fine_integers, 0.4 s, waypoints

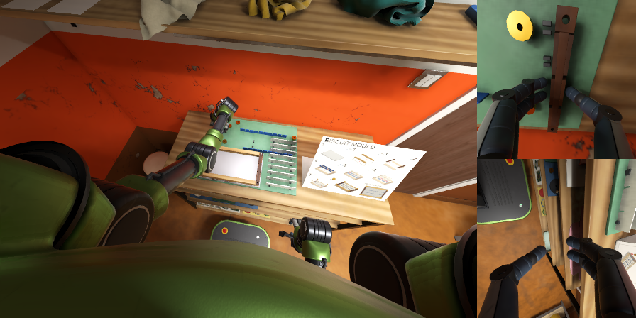R 188 -221 878, 38 0 -93, 93 0 38, 31, tips 0 -25 145, 12 24 147, -12 24 147. L 698 236 853, 8 -1 -100, 4 100 0, 28, tips 0 23 145, 12 -22 147, -12 -22 147. Base. Camera 96 11 1662, 45 8 -89, 18 -98 0
18766,-22144,87829,20064,20106,3929,3102,0,-2460,14517,1151,2351,14678,-1151,2352,14677,69809,23588,85316,572,30571,-56,2797,0,2289,14505,1151,-2213,14653,-1152,-2223,14665,0,0,0

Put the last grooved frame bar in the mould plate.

18736,-22138,87831,20065,20108,3925,3118,0,-2487,14523,1152,2386,14686,-1151,2386,14686,69773,23558,85276,570,30559,-58,1861,0,1889,14505,1152,-1713,14653,-1151,-1723,14665,-8,-9,-1
